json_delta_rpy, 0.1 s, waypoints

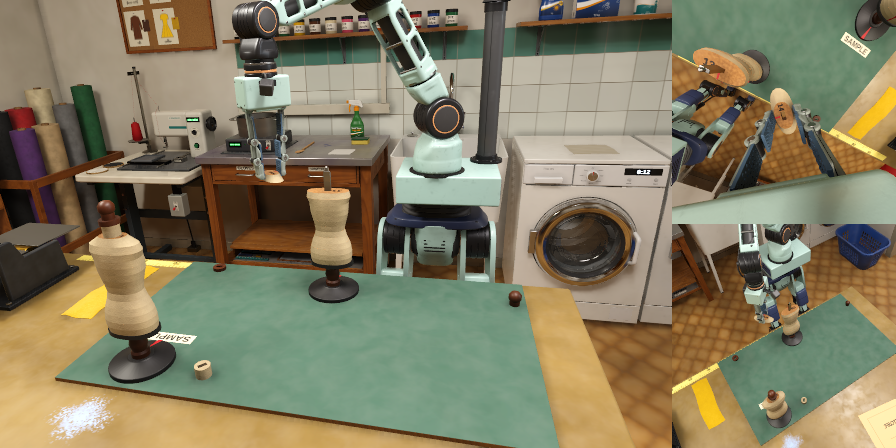R 423 -326 284, 0 0 -100, 69 -73 0, 34. Base. Camera 1316 48 517, -90 -24 -36, -24 97 -5

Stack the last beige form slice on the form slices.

{"arm": {"position": {"x": 4.4, "y": 36.9, "z": 33.8}, "rotation": {"roll": 0.1, "pitch": -0.1, "yaw": 22.4}, "grip": 0.22}, "base": {"forward": -0.1, "left": 0.1, "turn_left": 0.0}}
